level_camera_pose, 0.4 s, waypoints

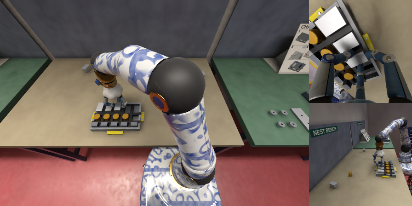R -195 503 346, -3 100 -1, 85 3 52, 32, tips 0 -25 146, 19 11 145, -22 12 146. Base. Head 0 55. Camera 1416, 0 82 57, 100 0 0
R451626337497600499585503552032t500500500i500500500m500500500 B500500500 E500500

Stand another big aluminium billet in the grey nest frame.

R451626336498600499585503552033t500499500i501500500m499500500 E499500
